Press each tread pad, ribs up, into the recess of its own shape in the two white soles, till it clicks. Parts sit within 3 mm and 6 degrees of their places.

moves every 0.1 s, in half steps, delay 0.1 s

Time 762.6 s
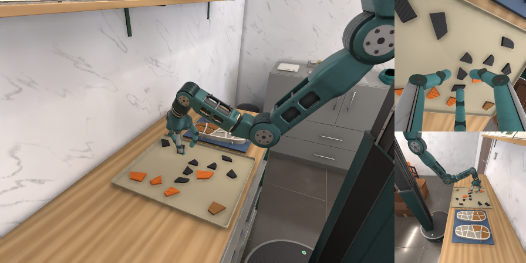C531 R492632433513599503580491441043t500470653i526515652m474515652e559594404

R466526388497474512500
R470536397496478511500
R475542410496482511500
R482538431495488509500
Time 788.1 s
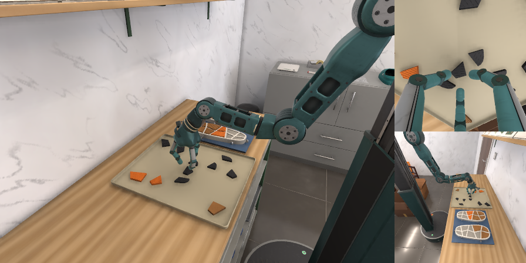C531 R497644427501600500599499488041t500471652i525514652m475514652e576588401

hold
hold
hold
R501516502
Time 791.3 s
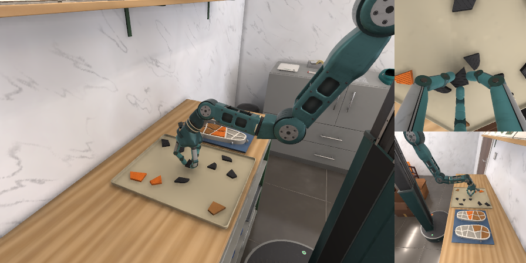C531 R500645432502600498599498489027t500479652i519511652m481511652e576589402

R555450573495484498500
R561456577496482500500
R565468580499482503500
R568478581501484506500
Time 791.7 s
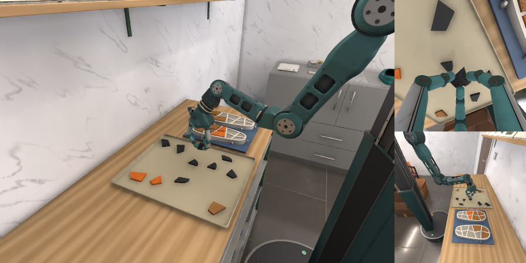C531 R513635448502600496600498501027t500479652i519511652m481511652e579588409

R570488582501486511500
R570496582502488513500
R572504581502492514500
R573510578503496516500
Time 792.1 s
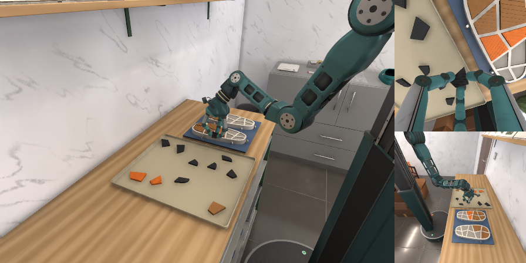C531 R528633465494600497599507511027t500479652i519511652m481511652e585588415

R569522569502502517500
R561530562500508518500
R547530546500510513500
R534526530499508507500
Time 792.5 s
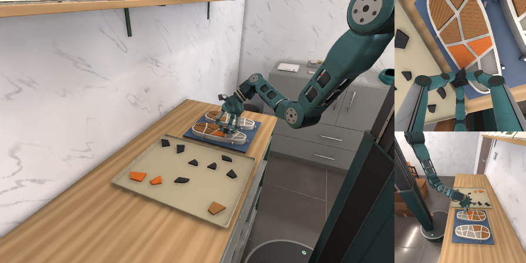C531 R541637480480598497598520509027t500479652i519511652m481511652e592587421

R519516515500506504500
R508508507
hold
hold
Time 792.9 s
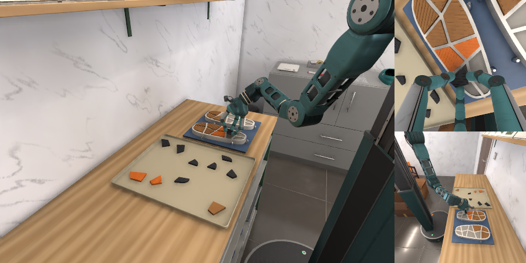C531 R545641483477597498597523505027t500479652i519511652m481511652e595587422

hold
R498498501494498492500
R497496504486494485500
R496496506481492478500
R497498508476492474500
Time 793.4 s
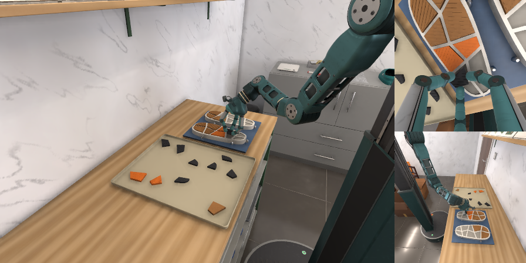C531 R545640483483598493598518506027t500479652i519511652m481511652e593585426

R496496506474496475500
R497496504476502478500
R499498503483504484500
R499498503489504487500
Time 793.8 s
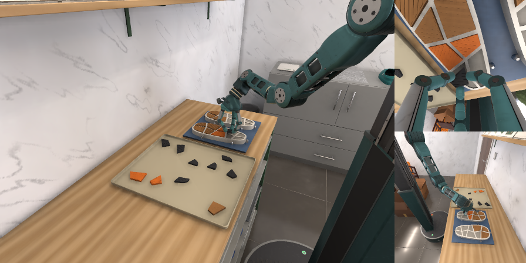C531 R545640484501597475600501507027t500479652i519511652m481511652e586576439

R500500500
R500500500499502498500
hold
hold
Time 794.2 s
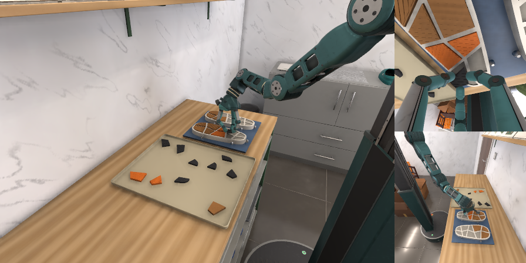C531 R545640484506595470600495505027t500479652i519511652m481511652e583572442

R497508499499500498500t500505499i494496498m506496498
R495516498498502496500t500503499i496497498m504497498
R495516498i497498499m503497499
R497512499t500502499i498499499m502498499
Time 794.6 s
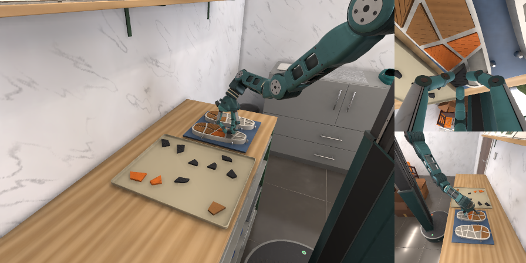C531 R544641484507595469600494505028t500479652i519511652m480511652e583571443

R499506503i499499499m501498499
R500502504t500501500i499499500
R499500503i499499500m501498500
Ri499499500m501499500
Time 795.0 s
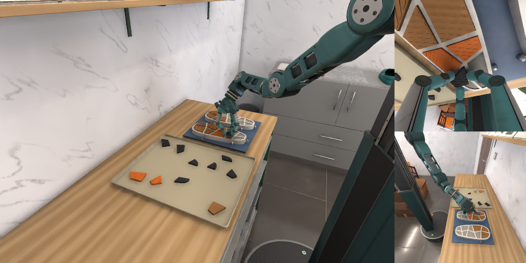C531 R544643484507595469600494504029t500478652i520512652m480512652e582570444

Rt500501500i499500500m500499500
Rt500499500i500500499m500500499
Ri501501500m499501500
Rt500497500i502501500m498501500
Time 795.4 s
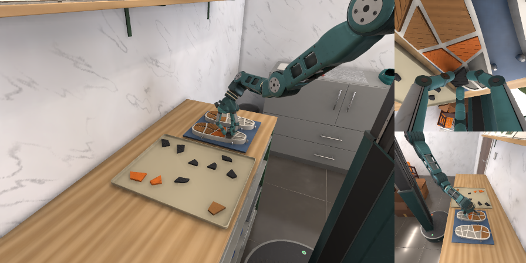C531 R544643485507595469600494504030t500478653i520512652m479512652e582570444

Rt500497500i503502500m497501500
Rt500497500i502501500
Rt500497500m499500500
hold
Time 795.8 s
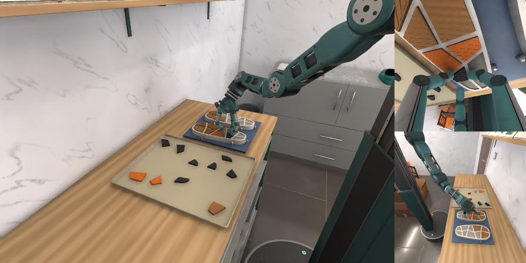C531 R544643485507595469600494504035t500476652i523513652m477513652e582570444

Rt500498500
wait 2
R500490500
R498480496499500503500
R491484476502502514500t500499500
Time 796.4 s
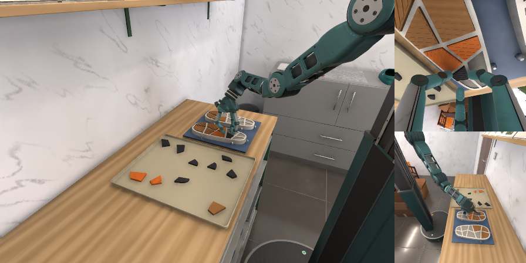C531 R544642485507595469600494504037t500473652i523513652m477513652e582570444

R486496458505504524500
R490506465503504521500
R498512486i501500500
R501522502
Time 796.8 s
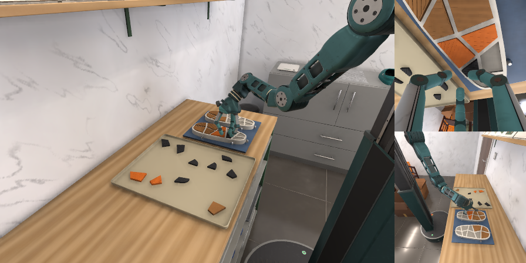C531 R541641478494596471600507502037t500472652i523513652m477513652e587579435

R503530505
R504532503i503502502
R501532497i507504504
R497528493i512507507
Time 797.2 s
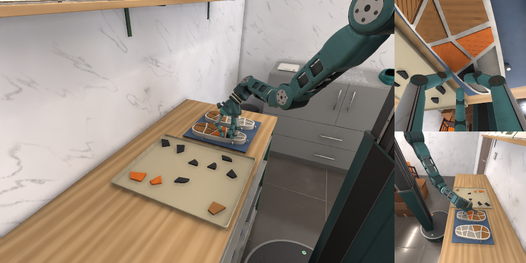C531 R543644480493596472600508502031t500472652i514508646m477513652e587578436

R496524491i515509509
Ri518510510
Ri520512511
Ri523513511
R495528489i525515512
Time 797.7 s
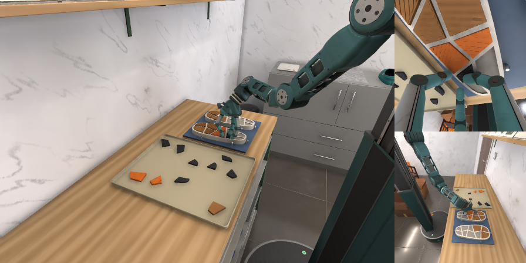C531 R543645480493596473600507502030t500472652i513508646m477513652e587578436

R496532491i528516512
Ri529517512
Ri531518512
Ri533519511
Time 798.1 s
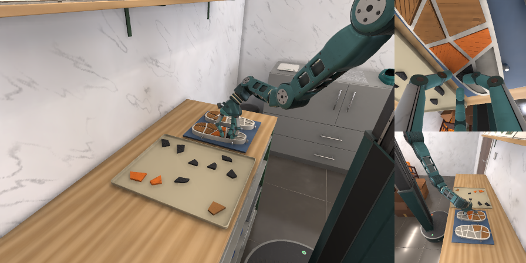C531 R543645480493596473600508502030t500472652i513507647m477513652e587578437

Ri534520511
R495528489i535520511
R497502495i537521510
R499474498495498498500t500497500i540523509m497502500
R497468490496490497500t500495500i541524504m495503500
R491472471499480498500t500495500i532518500
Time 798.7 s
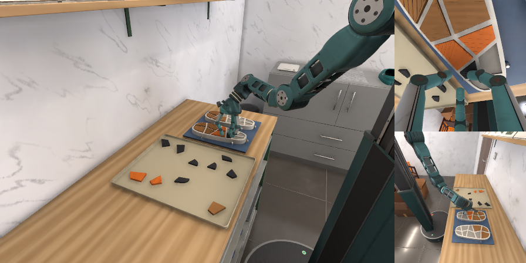C531 R542641480494596472600507502042t500472652i528516654m477514652e587579436

R482466444501468497500i503502498
R475460421505458496500i480489498
R468468402506452495500i474485498
R466478392509450496500i481489498
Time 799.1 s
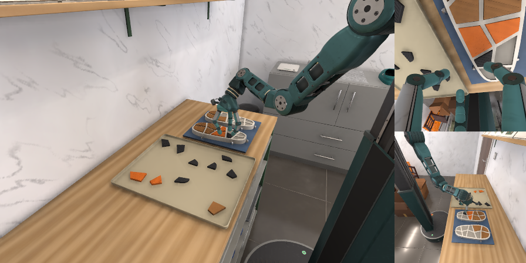C531 R539634469502596474597505524064t500467652i548528655m472516652e584581430

R466486388508450498500
R469492384507450501500i496498499
R471498383509452505500
R472500382509452509500
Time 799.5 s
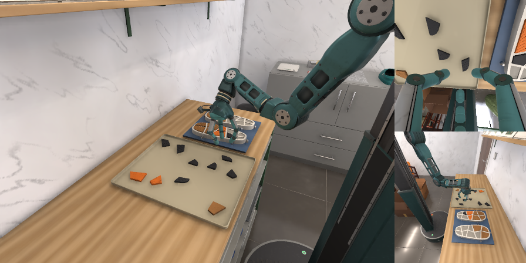C531 R532630445512598484581500559050t500467652i530517653m472516652e582587416

R473504384508450512500
R476506385506450513500
R477510387505448515500
R480514390505444515500
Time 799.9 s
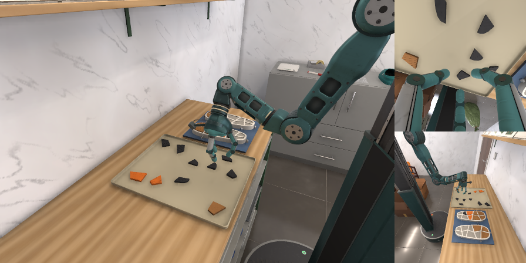C531 R526631420508600495554500584050t500467652i529517652m472516652e584591403

R484520392504442513500
R487526395501440511500
R490536405498442505500
R493542417498448501500
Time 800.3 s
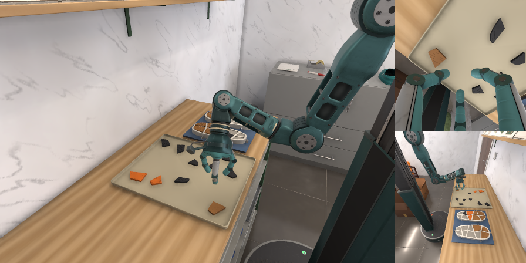C531 R522635397499600501513499599050t500467652i529517652m472516652e586592395

R495536438499458498500
R497528457498468496500
R499516476497482499500
R501508488498492501500
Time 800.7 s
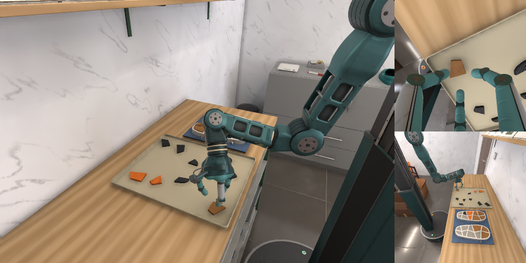C531 R521643382500600501480500598050t500467652i529517652m472516652e583592392

hold
hold
hold
R500518500499498498500
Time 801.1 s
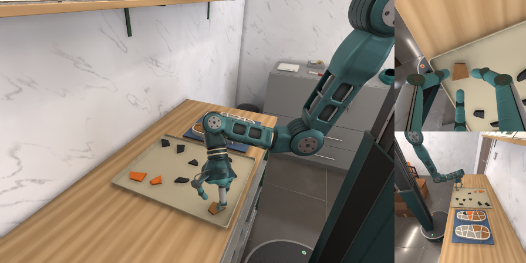C531 R521643381500600500476500597050t500467652i529517652m472516652e583592391

R502536499
R502538499
R502530499
R502524499
